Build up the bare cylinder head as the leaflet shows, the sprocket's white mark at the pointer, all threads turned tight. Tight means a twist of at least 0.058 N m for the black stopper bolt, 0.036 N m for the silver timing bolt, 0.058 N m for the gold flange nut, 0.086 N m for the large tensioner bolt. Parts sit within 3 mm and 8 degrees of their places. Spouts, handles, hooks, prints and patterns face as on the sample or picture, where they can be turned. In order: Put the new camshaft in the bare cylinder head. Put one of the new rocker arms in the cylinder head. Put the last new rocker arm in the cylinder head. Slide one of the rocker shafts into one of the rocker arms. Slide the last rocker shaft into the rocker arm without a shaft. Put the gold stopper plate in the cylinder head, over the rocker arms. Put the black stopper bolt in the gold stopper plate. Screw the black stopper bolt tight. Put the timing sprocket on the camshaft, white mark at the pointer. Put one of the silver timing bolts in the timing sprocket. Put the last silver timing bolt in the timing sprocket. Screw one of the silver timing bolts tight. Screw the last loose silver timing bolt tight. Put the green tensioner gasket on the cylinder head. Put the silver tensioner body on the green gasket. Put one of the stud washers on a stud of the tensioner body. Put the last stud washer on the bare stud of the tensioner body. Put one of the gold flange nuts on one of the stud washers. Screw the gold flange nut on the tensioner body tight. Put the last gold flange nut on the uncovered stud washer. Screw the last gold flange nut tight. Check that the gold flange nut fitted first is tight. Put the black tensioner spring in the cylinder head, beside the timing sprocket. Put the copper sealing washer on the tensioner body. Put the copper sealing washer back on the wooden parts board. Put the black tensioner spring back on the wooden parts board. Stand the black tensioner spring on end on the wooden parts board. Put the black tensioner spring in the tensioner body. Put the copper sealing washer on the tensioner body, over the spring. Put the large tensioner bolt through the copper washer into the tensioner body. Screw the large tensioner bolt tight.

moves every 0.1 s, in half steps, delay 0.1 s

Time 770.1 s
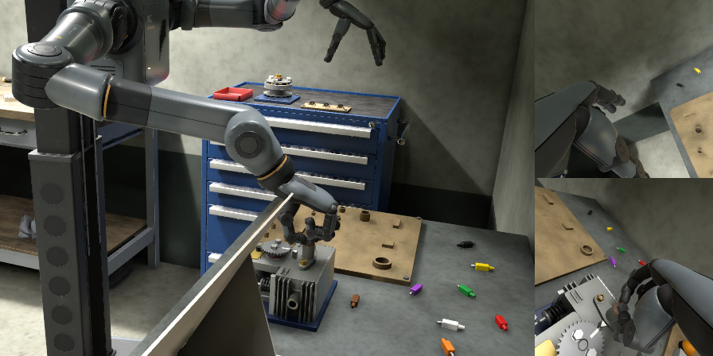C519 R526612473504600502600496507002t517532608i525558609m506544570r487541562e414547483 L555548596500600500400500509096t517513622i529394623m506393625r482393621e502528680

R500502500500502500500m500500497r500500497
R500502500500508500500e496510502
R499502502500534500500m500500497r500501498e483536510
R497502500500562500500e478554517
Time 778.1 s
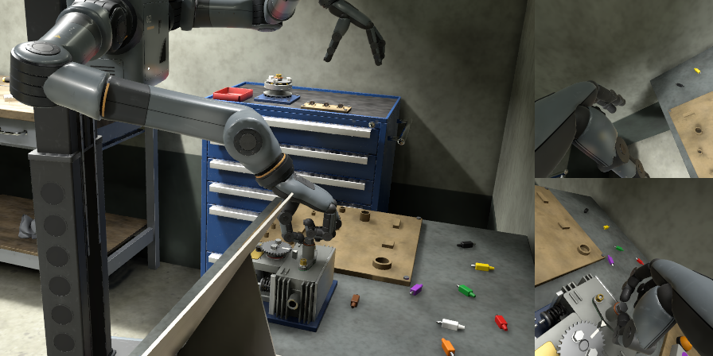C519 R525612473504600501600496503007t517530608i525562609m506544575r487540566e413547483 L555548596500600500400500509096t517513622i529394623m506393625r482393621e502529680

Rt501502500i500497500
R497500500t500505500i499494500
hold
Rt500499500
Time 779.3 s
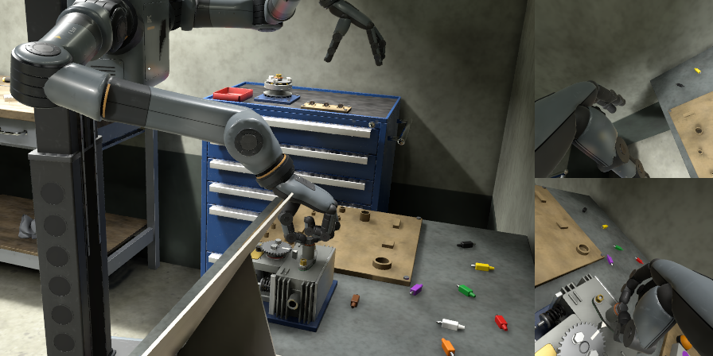C519 R526612472504600501600496502002t516532608i525557610m506544569r487540561e413547483 L555548596500600500400500509096t517513622i529394623m506393625r482393621e502529680

R497502500500560500500m500500497
R498502499501562498500t505515493i499486491m500500497r500501498
R500502497501548498500t506517491i499484489m500500497
R500502497500532500500t507520489i499482487m500501498r500501499
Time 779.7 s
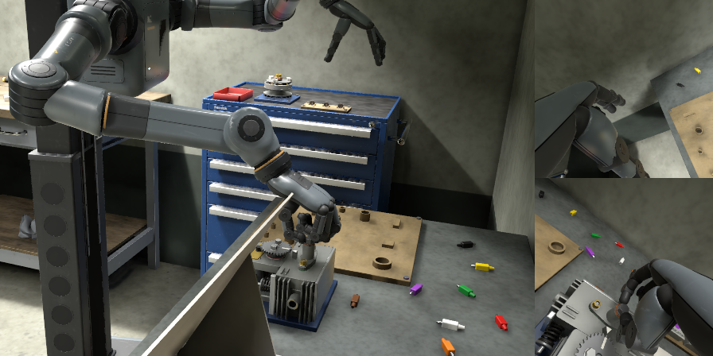C519 R525612473504600500594496465002t514532608i525557610m506544565r487541558e411555486 L555548596500600500400500509096t517513622i529394623m506393625r482393621e502529680

R498502496498520499500t508522488i499480486m500501498r500501499
R499502494500514500500t509523487i499479485r500501499
R499502494500512500500
R499502494500512500500
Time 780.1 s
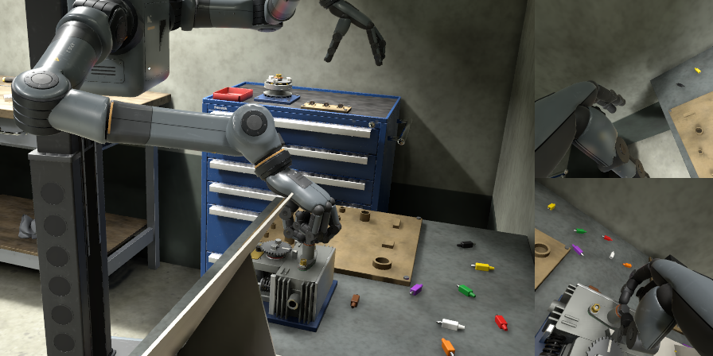C519 R525612473504600499588496453002t512532608i525557610m506545563r486542557e411559487 L555548596500600500400500509096t517513622i529394623m506393625r482393621e502529680

R499502494500512500500t510523486i498479484
R499502494500512500500
R499502494499512502500
R497502493500512500500
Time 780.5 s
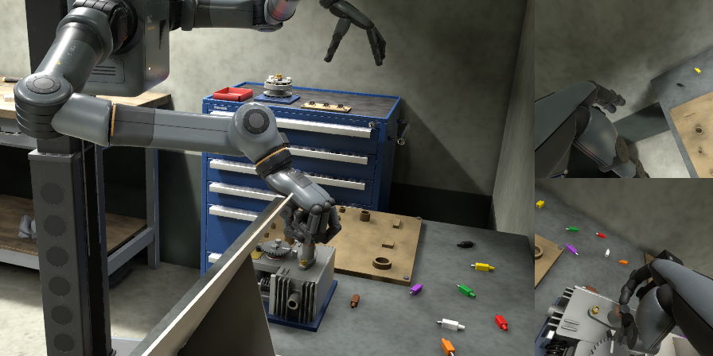C519 R525612473505600499584496446002t511532608i525557610m506545563r486542556e411561488 L555548596500600500400500509096t517513622i529394623m506393625r482393621e502529680

R497502493500512500500
R497502493500512500500t513523486
R497502493500514500500
hold
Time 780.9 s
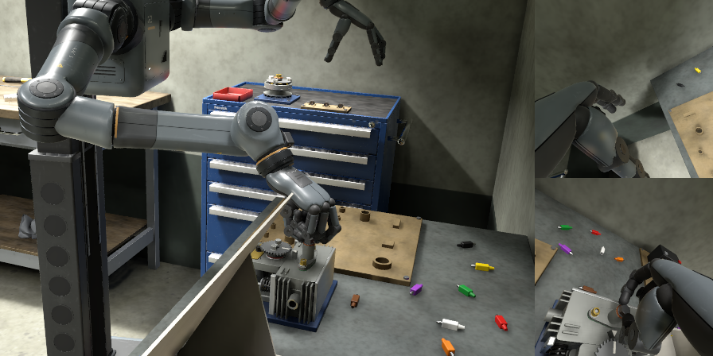C519 R525612473505600499579496439002t510533608i525557610m506545563r486542556e412563489 L555548596500600500400500509096t517513622i529394623m506393625r482393621e502529680

R497502493499506502500t512522488i499481486
Rt506510496i499491495
R496502492500504500500t500499500i500501500
hold
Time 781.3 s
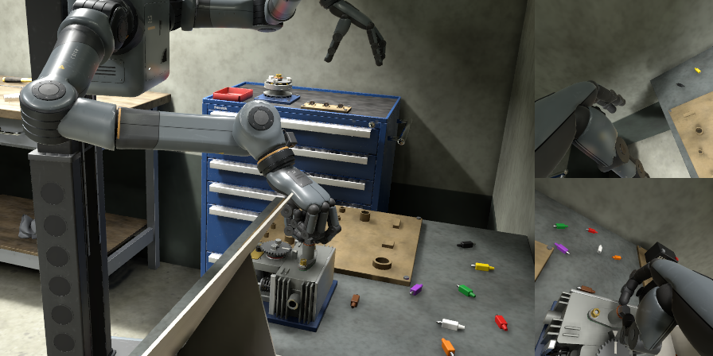C519 R525612473504600498577496437002t509533608i525557610m506545563r486542556e413563489 L555548596500600500400500509096t517513622i529394623m506393625r482393621e502529680

Rt500498500i500502500
R498498499500498500500t500496500i500502500
R500496503500494500500t500495500i500504500
R502496504500464500500t503498500i500505499m500499505r500499504
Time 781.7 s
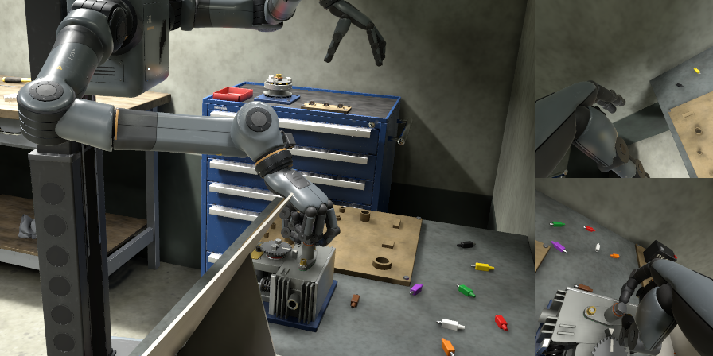C519 R525612472504600498577496437006t510530607i525559610m506545563r486542556e412563489 L555548595500600500400500509096t517513622i529394623m506393625r482393621e503529680

R503500502500424500500t505500500i500503499m500498507r500498506 L500500503
R503500500500408500500t505501500m500499508r500498507
R501498498500414500500t504501500m500500506r500499506
R501496498500420500500m500501505e524460487
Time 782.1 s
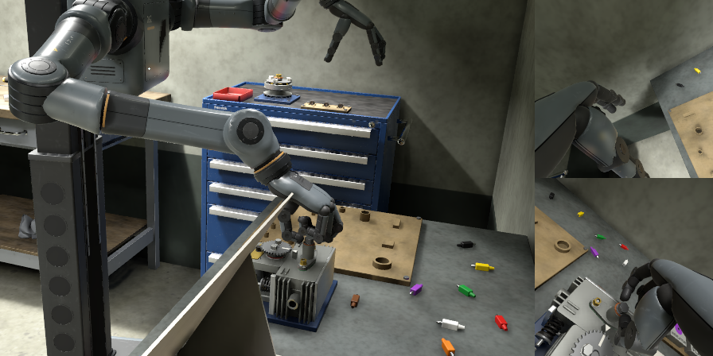C519 R525612472503600500599497484007t515529608i525563609m506543571r487540563e411554485 L555548595500600500400500509096t517513622i529394623m506393625r482393621e502529680

R501496498501422498500t502501500r500500502 L500500500
R503496500501420498500r500500501
R503498502501430498500r500500501
R502498504501458498500
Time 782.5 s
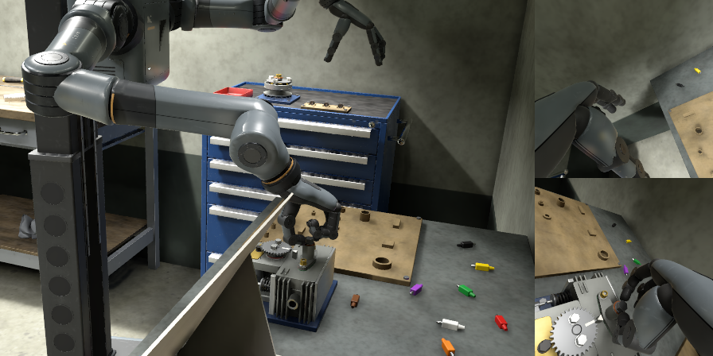C519 R526612472503600502592496540007t517530608i525563609m506544575r487540566e417551484 L555548596500600500400500509096t517513622i529394623m506393625r482393621e502529680

R500500503500486500500
hold
hold
hold
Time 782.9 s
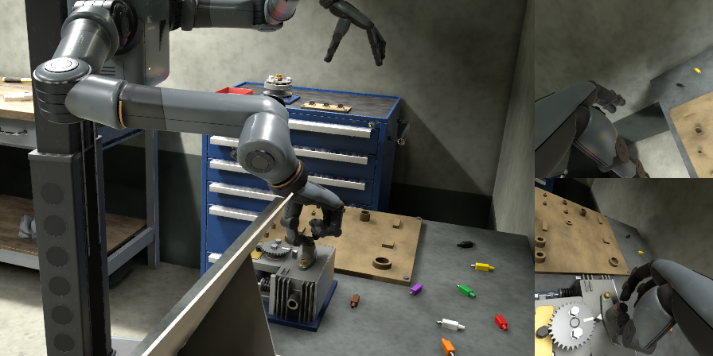C519 R526612473503600503586495550007t517530608i525563609m506544575r487540567e422553485 L555548596500600500400500509096t517513622i529394623m506393625r482393621e502529680

R500496497
R500492500
R499484502
R496474502499500502500t500497500i500503500
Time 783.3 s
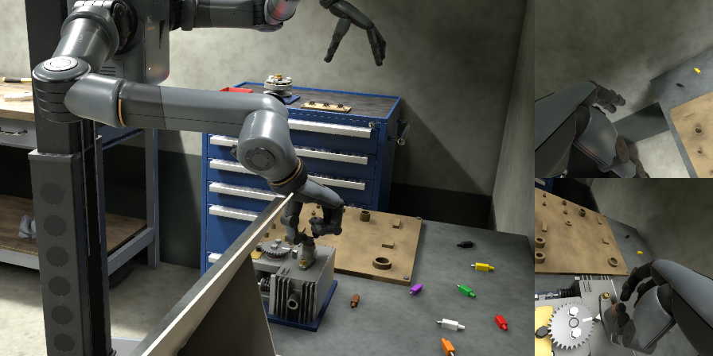C519 R526611473503600503586496550007t517530608i525563609m506544575r487540567e422553485 L555548595500600500400500509096t517513622i529394623m506393625r482393621e502529680

R493456503498502503500t500491501i501508500
R490442503498504503500t500487500i501513500
R488434504498506503500t500486505i501516506
R487434505498506503500t499484512i501517513
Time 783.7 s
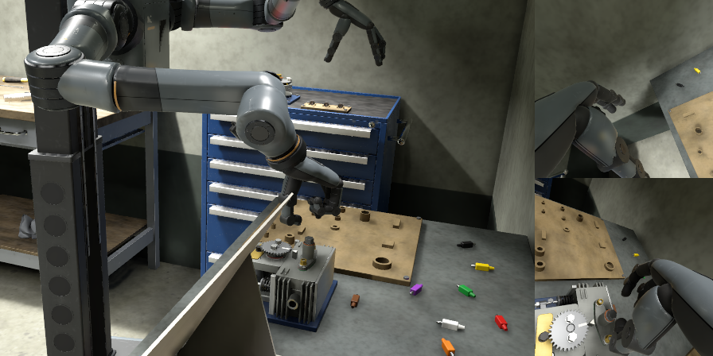C519 R524601473502600501587498548023t517520608i526574610m506544575r487540567e420548483 L555548595500600500400500509096t517513622i529394623m506393625r482393621e502529680

R489450505498504503500t500486514i501509512e487460494
R493468503t500491508i500504506
R497486500i500502503
Ri500502501
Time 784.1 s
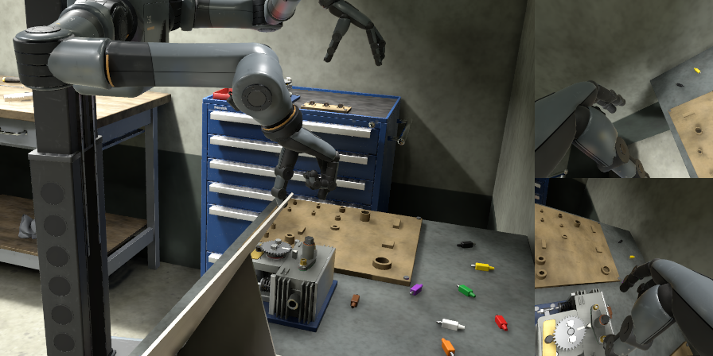C519 R522591474500600500589500546045t517504622i527587623m506544575r487540567e416540482 L555548596500600500400500509096t517513622i529394623m506393625r482393621e502529680

hold
hold
hold
hold
